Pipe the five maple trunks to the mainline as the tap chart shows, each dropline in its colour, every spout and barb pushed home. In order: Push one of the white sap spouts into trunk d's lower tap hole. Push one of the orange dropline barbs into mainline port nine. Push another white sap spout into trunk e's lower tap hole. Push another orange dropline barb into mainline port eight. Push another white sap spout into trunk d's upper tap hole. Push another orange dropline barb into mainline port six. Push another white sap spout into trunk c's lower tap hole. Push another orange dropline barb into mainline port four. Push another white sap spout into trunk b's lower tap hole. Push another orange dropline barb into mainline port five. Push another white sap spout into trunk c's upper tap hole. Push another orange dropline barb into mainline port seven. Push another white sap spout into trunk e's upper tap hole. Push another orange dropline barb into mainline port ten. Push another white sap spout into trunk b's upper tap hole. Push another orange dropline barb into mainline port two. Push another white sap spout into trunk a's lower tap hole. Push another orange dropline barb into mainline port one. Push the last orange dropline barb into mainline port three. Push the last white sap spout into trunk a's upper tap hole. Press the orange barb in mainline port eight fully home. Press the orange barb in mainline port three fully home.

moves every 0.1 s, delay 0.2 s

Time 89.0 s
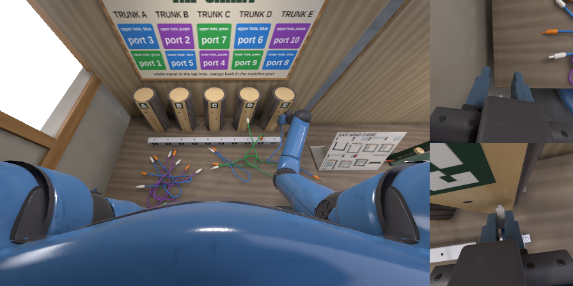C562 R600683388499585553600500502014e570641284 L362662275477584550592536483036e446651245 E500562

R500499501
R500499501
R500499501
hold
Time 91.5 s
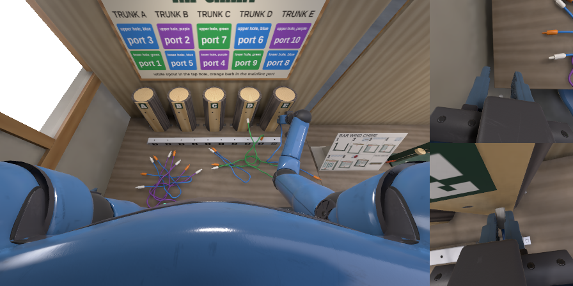C562 R600683387499584554600500502014e570641282 L362662275477584550592536483036e446650243 E500562

hold
R500498498
hold
hold
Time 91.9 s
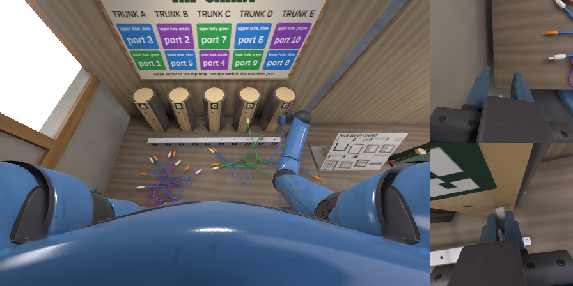C562 R600683387499584555600500502014e569641281 L362662275477584549592536482036e446650243 E500562

hold
R500498497500500500516
hold
hold
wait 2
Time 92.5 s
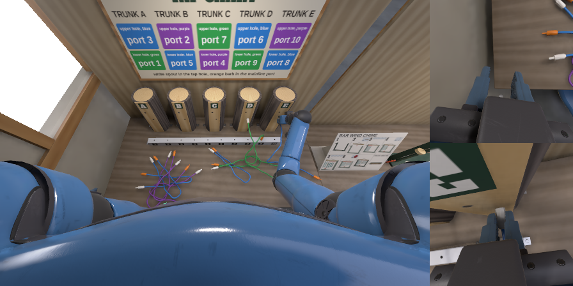C562 R600683387499584554600500502014e570641281 L362662275477584549592536482036e446650243 E500562

hold
R500497497500500500503
R500489492
R501482484500500500503
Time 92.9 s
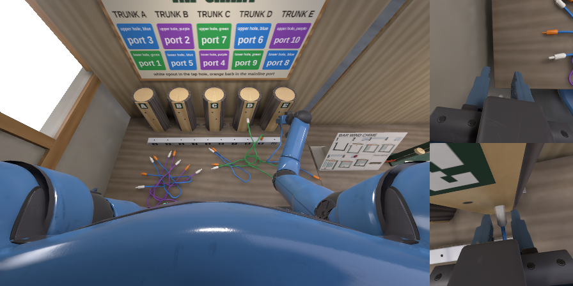C562 R600682387499584555600500502033e570642282 L362662275477584550592536483036e446650244 E500562

R501479476
R501481467
R502488456499502501500
R506496451497507502500
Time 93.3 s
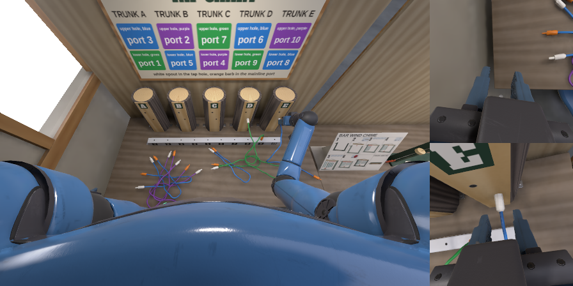C562 R601675378499584555600499502036e568644276 L362662275477584549592536482036e446650243 E500562

R513504455494515505500
R520509464492521507500
R523511473492524506500
R523512478492525505500
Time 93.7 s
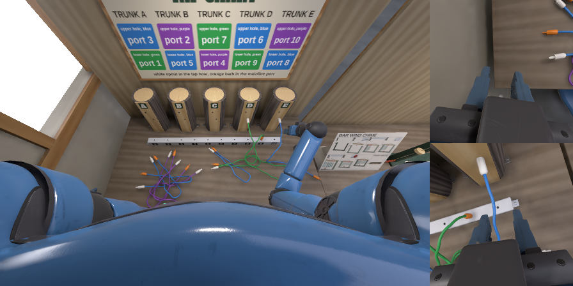C562 R605674359504587550599504486036e565648265 L362662275477584550592536483036e446650244 E500562

R522512479492526505500
R522511479493526504500
R522510479493526503500
R521509479494526502500
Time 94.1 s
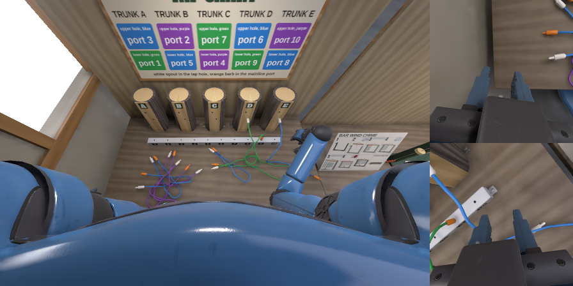C562 R615679349513592536586508449036e566648263 L362662275477584550592536482036e446650243 E500562

R521508478495527501500
R521509478495527500500
R521508478495526499500
R520507477496526498500
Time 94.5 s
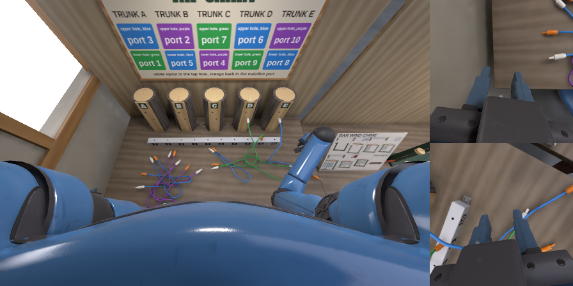C562 R625683339522595521558504419036e567648264 L362662275477584550592536483036e446650243 E500562

R520507477497527497500
R520507477497527496500
R520506477497526496500
R519506477498526495500
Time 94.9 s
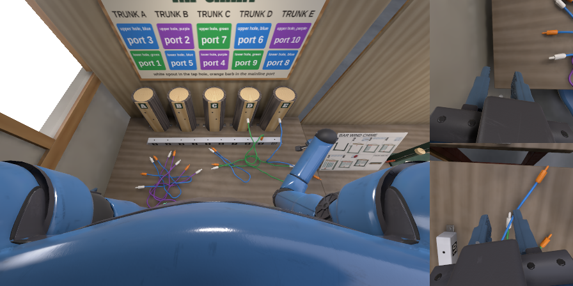C562 R634686330530595505520498402036e569647265 L362662275477584550592536483036e446650243 E500562

R519506477498526493500
R519506477499525492500
R519508477499525491500
R518514477499523491500
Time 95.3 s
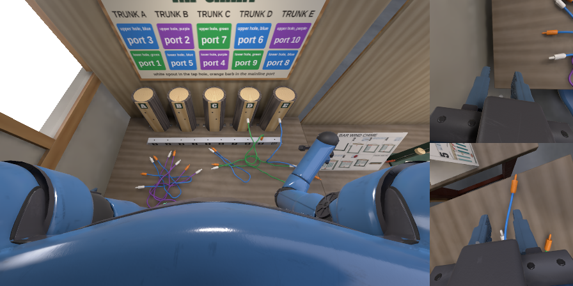C562 R643689320537592488480495402036e571647265 L362662275477584550592536483036e446650243 E500562

R516524480500517493500
R513528485500511495500
R508523491500506497500
R504514496
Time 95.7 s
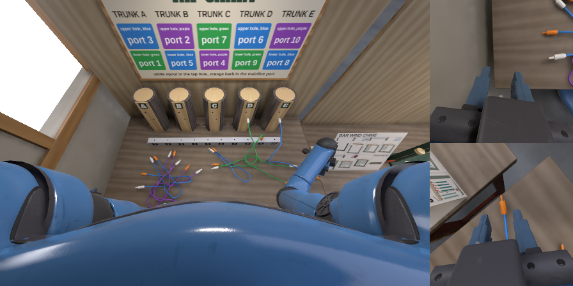C562 R651698310542588476451499413036e572646265 L362662275477584550592536483036e446650243 E500562

R502506498
hold
hold
R499500500
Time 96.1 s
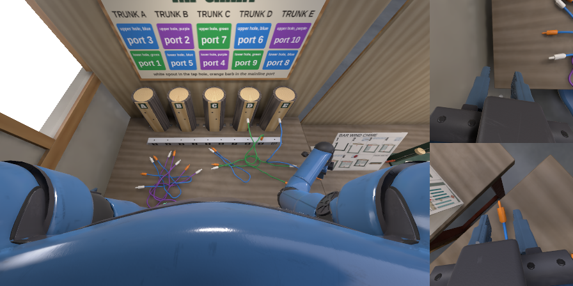C562 R653703308542587474448500414036e573646265 L362662275477584550592536483036e446650243 E500562

hold
hold
R500500501
hold
hold
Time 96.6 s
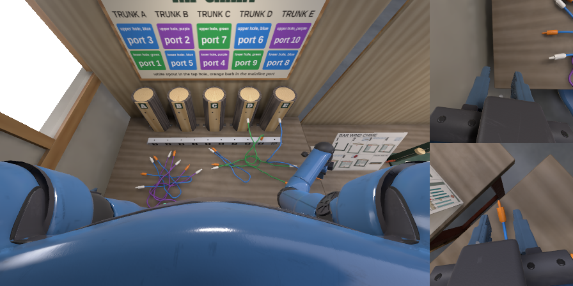C562 R652703308542587474448500414036e573646265 L362662275477584550592536483036e446650243 E500562

hold
R501508500500499500500
R502516500500497500500
R503520500501497500500
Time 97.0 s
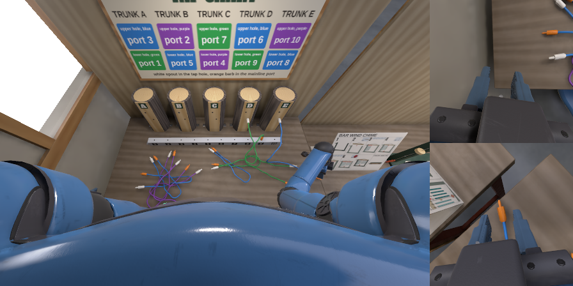C562 R652704309543587475449500414036e573646265 L362662275477584550592536483036e446650243 E500562

R503522500501497501500
R502520500
R500517500500499500500
R499513500
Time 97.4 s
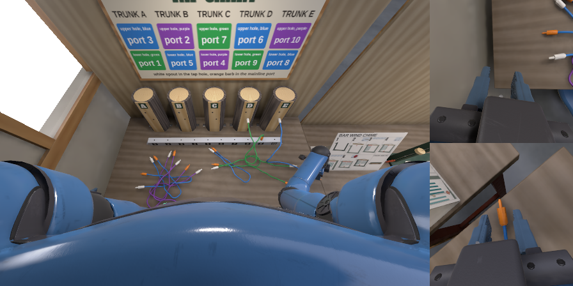C562 R654713309543587477452500412036e574646266 L362662275477584550592536483036e446650243 E500562

R499509500
R500505500
hold
hold
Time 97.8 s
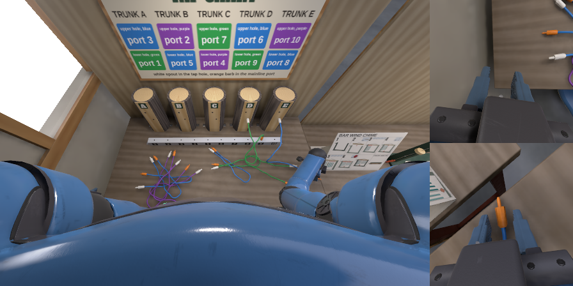C562 R654718309543587477453500412036e575646267 L362662275477584550592536483036e446650243 E500562

R500499500500500500464
hold
hold
hold
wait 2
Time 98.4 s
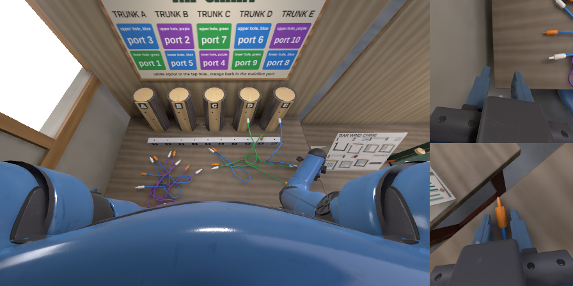C562 R654718309543587477453500412022e575645267 L362662275477584550592536483036e446650243 E500562

hold
hold
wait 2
R501500499
hold
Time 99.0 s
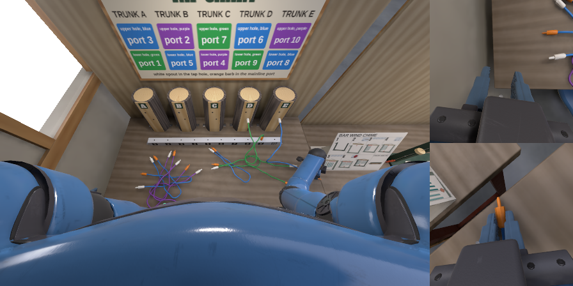C562 R654718309543587477453500412015e575645267 L362662275477584550592536483036e446650243 E500562

hold
hold
R500490500
R500478500501500500500
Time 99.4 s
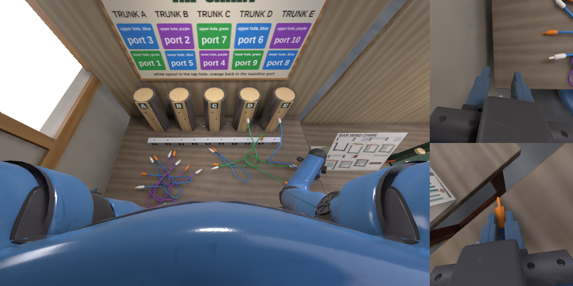C562 R654718309543587477453500412015e575645267 L362662275477584550592536483036e446650243 E500562

R499469501503500502500
R496465502506502504500
R485463509512504508500
R471467516517505513500
